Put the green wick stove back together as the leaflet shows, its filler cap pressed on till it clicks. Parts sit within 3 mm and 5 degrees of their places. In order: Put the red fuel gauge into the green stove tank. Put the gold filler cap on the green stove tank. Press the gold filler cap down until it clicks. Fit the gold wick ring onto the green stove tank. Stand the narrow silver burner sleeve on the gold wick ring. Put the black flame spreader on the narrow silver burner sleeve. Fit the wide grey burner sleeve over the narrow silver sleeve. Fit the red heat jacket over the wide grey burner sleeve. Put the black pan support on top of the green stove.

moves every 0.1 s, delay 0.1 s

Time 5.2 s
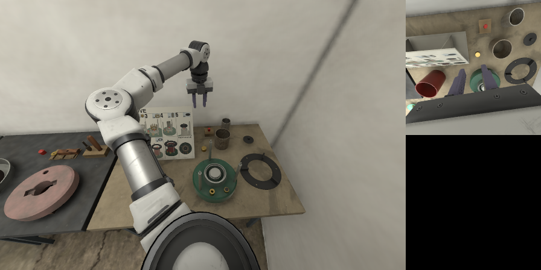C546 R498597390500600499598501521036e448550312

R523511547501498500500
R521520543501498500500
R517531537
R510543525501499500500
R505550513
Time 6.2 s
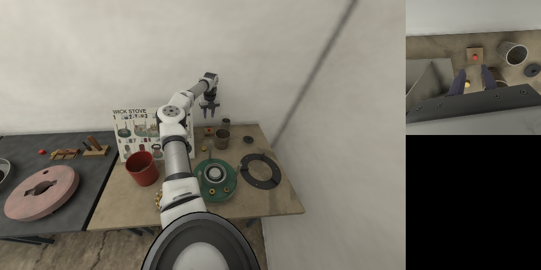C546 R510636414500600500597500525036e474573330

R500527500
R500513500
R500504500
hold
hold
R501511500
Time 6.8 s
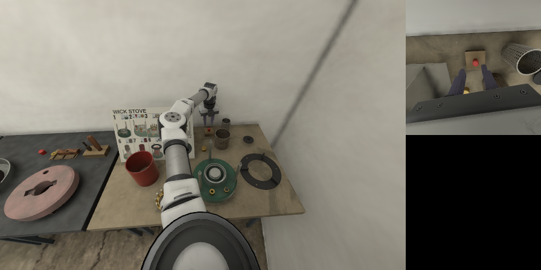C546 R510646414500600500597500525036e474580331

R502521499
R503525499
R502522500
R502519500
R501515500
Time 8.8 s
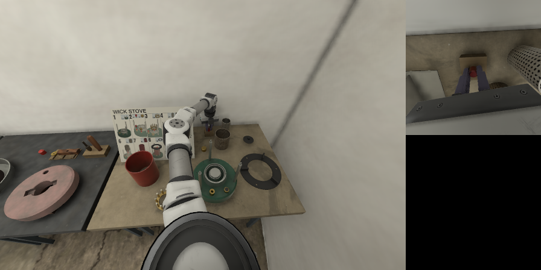C546 R511661414500600500597500525017e476587331

R500475500
R500462496
R501456490
R500456479500499500500
R500462467499498500500
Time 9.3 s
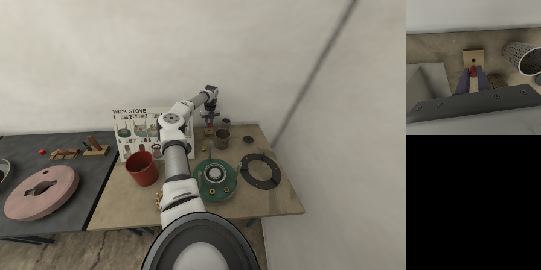C546 R511647412500600501597500525017e471579330

R500466460499498500500
R501468458499497499500e467474481
R501468457499497499500e470473479
R501468457499497499500
R501468457499496500500
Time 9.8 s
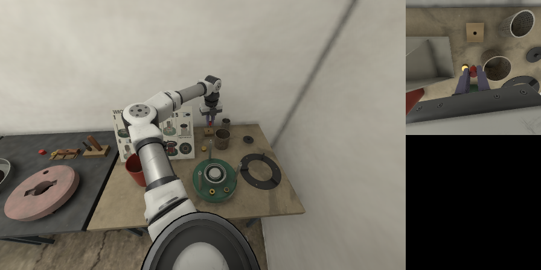C546 R511628391500600501596500529017e453565321

R500468457499496500500
R500468457500496500500
R501468458500496499500
R501470456499496499500
R501474454499496500500e482495481
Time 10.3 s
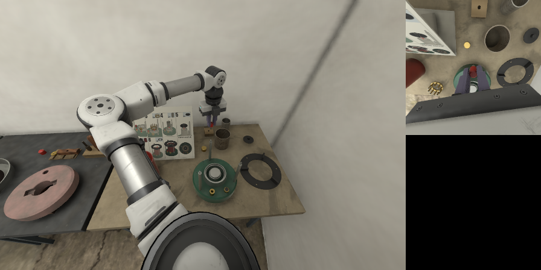C546 R511611369500600501593500536017e442552308

R501483451499495500500e480502481
R500493450499495499500
R500503449499496499500
R501510449499496500500
R502517452499496500500
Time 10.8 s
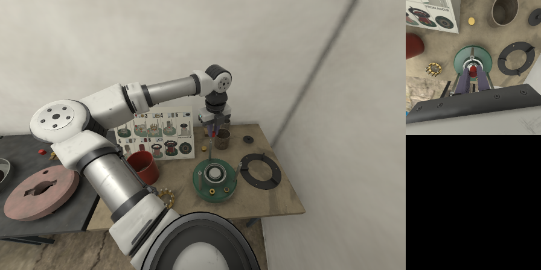C546 R511604342500600501590500543017e432550297

R502520456
R501517465500499499500
R500512476500499499500
R500506488
hold
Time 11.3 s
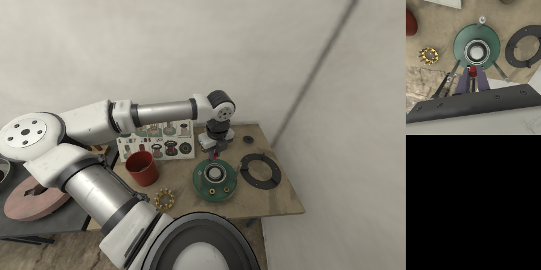C546 R511612322500600501588500547017e426551289

hold
hold
B498500500
B490501500
B476501500
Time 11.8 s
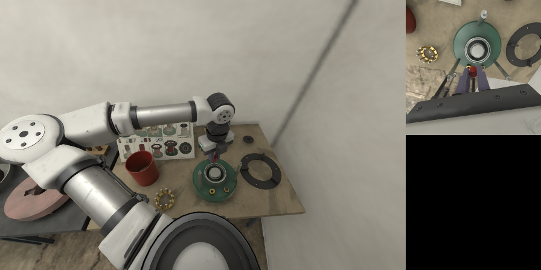C546 R511613321500600500588500547017e425551289

R500499498 B464502501
B461502501
B470502500
B486501500
hold
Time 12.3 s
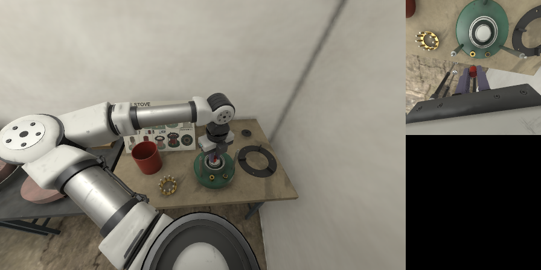C545 R511613321500600501588499547017e426552290

hold
hold
hold
hold
hold
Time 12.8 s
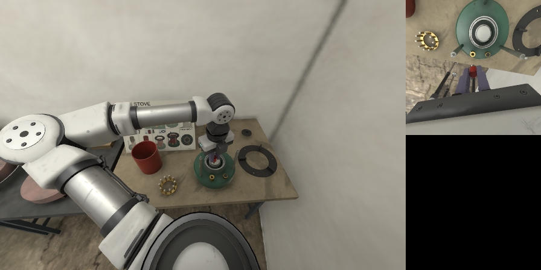C546 R511613321500600500588500547017e425552289

R499513499
R499527498
R499538498
R500543500
R500542500
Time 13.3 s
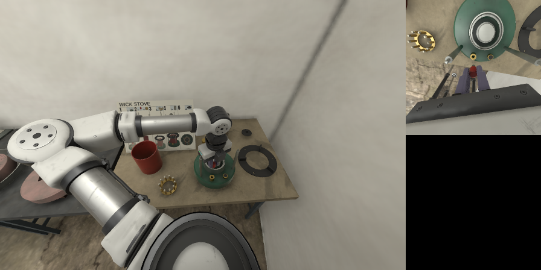C546 R510625320500600500588500547017e425556290

R500536500
R500526499
R500516499
R500508500
hold
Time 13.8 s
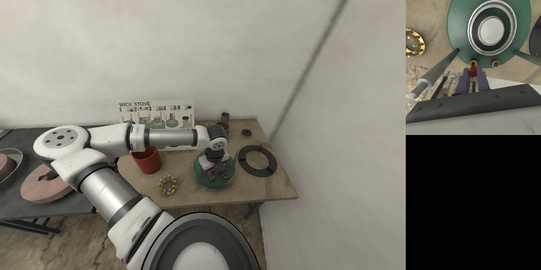C546 R510640320500600500588500547017e425563294

hold
R500499500
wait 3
R500501501
R500503501
R500505501
R500505500
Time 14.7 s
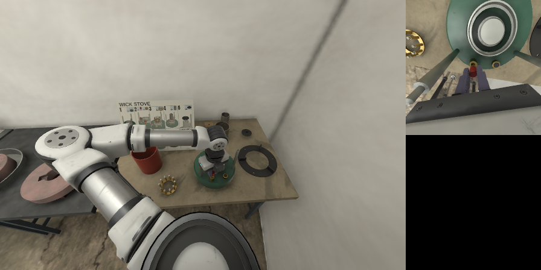C546 R510641321500600500588500547017e425564294

R500505500
R500506500
R500506500
R500505500
R500505500
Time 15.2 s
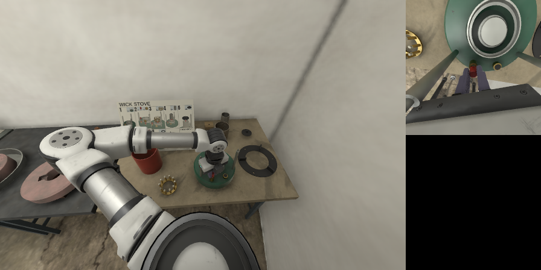C546 R510644321500600500588500547017e425565295

R500506500
R500506500
R500505500
R500505500
R500504500
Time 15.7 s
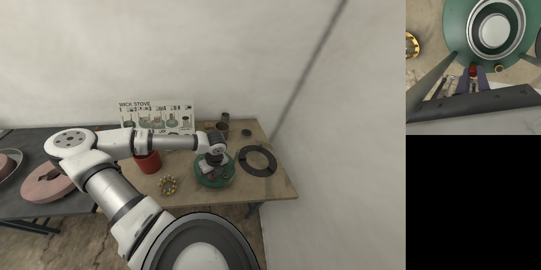C546 R510647321500600500588500547017e425567295

R500500500
hold
hold
hold
hold
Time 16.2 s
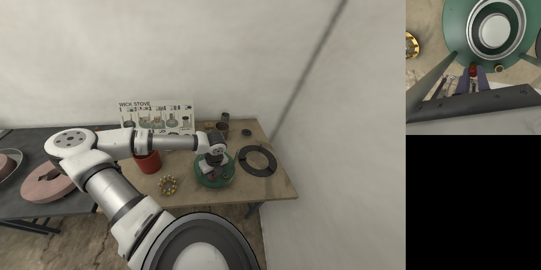C546 R510647321500600500588500547017e425567295

hold
R500500500500500500513
hold
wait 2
R500499500
hold
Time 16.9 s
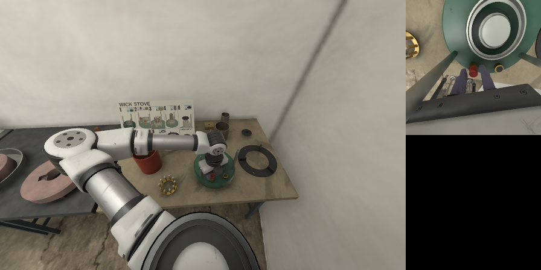C546 R510647321500600500588500547030e425567295

hold
hold
R500488500
R500474500500500500518
R500460500
R499452500
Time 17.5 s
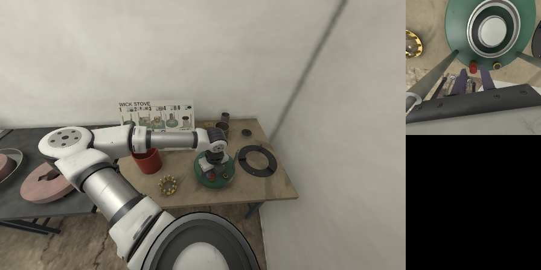C546 R510641321500600500588500547030e425564294

R499447502
R499447505
R498452517499498500500
R496461530499496500500
R495476543500494501500
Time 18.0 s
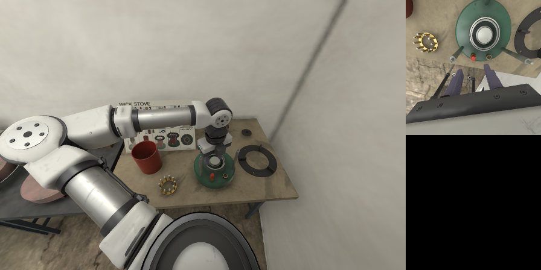C546 R510615324500600500588500548048e426552289

R494491550500491501500
R493500553500489500500
R492504555500489500500
R492506555501488500500
R493507555501488500500
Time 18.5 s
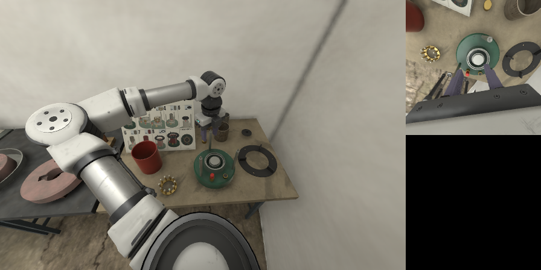C546 R507609349500600499579500561048e432551298

R493510554501488500500
R493515552500489501500
R494526546501491501500
R495537539501493500500
R496546531501494500500
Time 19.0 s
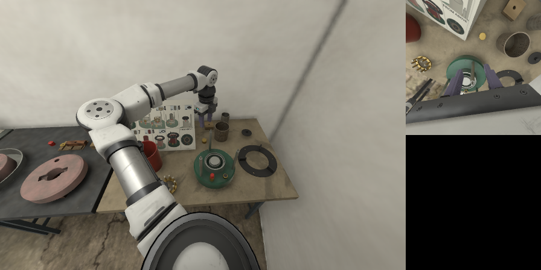C546 R504616377500600499565501576048e442557310

R496551525501496500500
R497553522501497500500
R498553520
R498552514500499501500
R499550508500499501500
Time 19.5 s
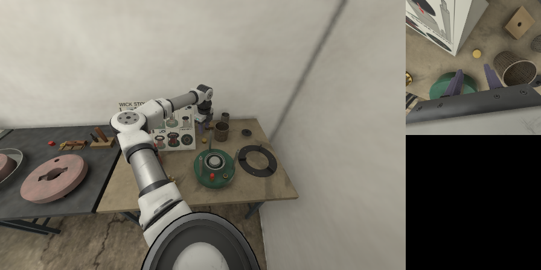C546 R502641391500600499560500580048e448571318

R500540503501499500500
R500528500
R499514500
R500505500
hold
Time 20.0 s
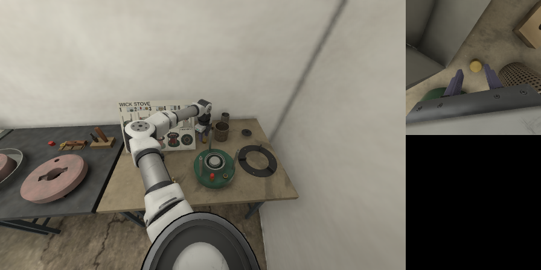C546 R502659393500600500559500581048e450581320

hold
R502508501500496500500
R503516502500493500500
R503519502500491500500
R501516501500491500500
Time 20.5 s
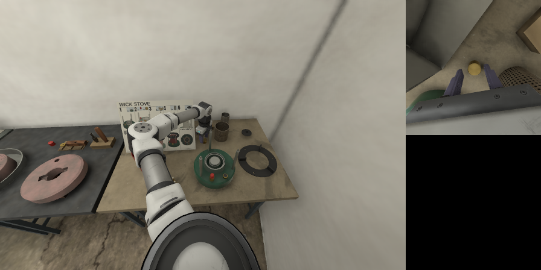C546 R503664393500600500553500585048e451583321

R500511500
R500506500500498500500
R500503500
hold
hold
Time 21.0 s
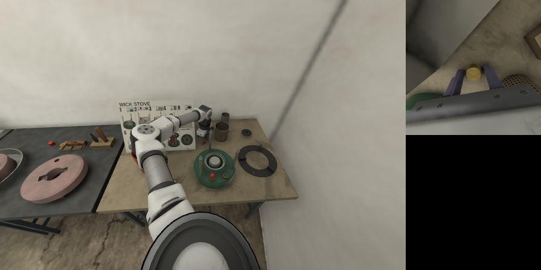C546 R503668393500600500547500588048e452586322

R500500500500500500460
R500500500500500500460
R500500500500500500460
hold
R500500500500500500465
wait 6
R500488500500501500500
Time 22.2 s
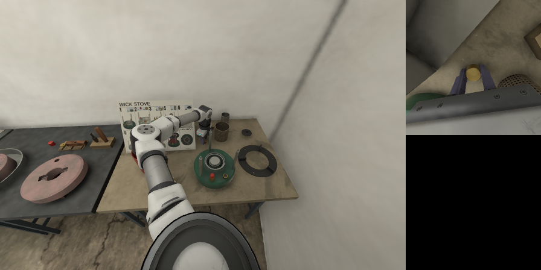C546 R503668393500600500547500588031e452586322

R500475500500503500500
R500461500500506500500
R500453499500509500500
R501448497500511500500
R502448495500512500500
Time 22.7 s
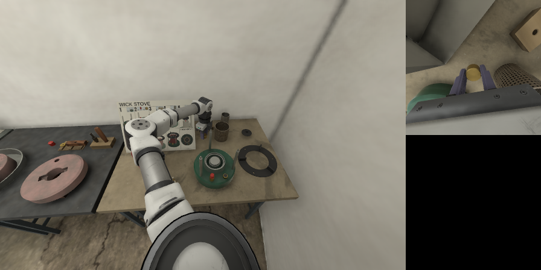C546 R503653393500600500554500584031e451578320

R503448492500512500500
R504448489499513500500
R505449486499513500500
R505451483500513500500
R508457475500514500500
